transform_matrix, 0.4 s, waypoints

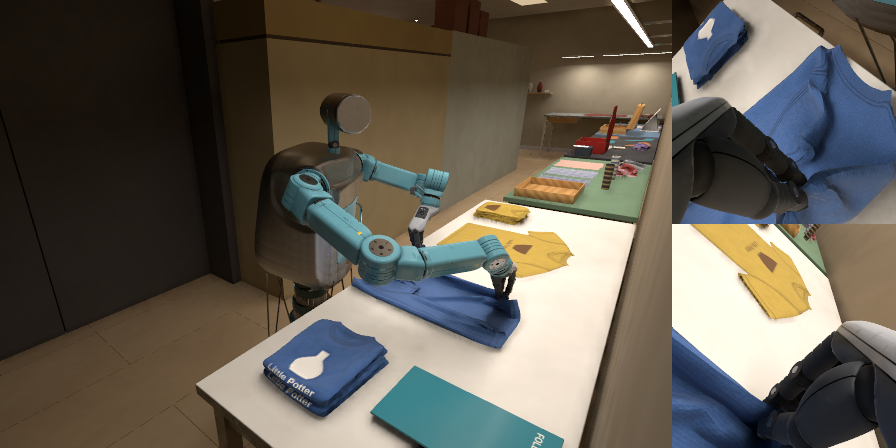R 644 -121 851, 9 17 -98, 48 85 19, 0, tips 15 36 125, 22 49 125, 5 51 126. L 388 4 909, 6 16 -99, 33 93 17, 0, tips 14 -40 126, 21 -52 126, 2 -49 124. Base. Camera 515 -1187 1413, -31 89 -34, 95 32 -1
right matrix: -0.871 0.482 0.091 0.644 0.491 0.855 0.168 -0.121 0.003 0.190 -0.982 0.851; gripper: 0.000; thumb: 0.015 0.036 0.125; index: 0.022 0.049 0.125; middle: 0.005 0.051 0.126
left matrix: -0.943 0.327 0.058 0.388 0.332 0.930 0.160 0.004 -0.002 0.171 -0.985 0.909; gripper: 0.000; thumb: 0.014 -0.040 0.126; index: 0.021 -0.052 0.126; middle: 0.002 -0.049 0.124
base: 0.000 0.000 0.000

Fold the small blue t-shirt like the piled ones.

right matrix: -0.885 0.447 0.131 0.642 0.465 0.847 0.256 -0.141 0.004 0.287 -0.958 0.853; thumb: 0.019 0.071 0.107; index: 0.018 0.027 0.114; middle: 0.005 0.038 0.119
left matrix: -0.946 0.314 0.085 0.373 0.325 0.916 0.237 -0.043 -0.003 0.252 -0.968 0.909; thumb: 0.019 -0.076 0.108; index: 0.019 -0.028 0.114; middle: 0.005 -0.042 0.120
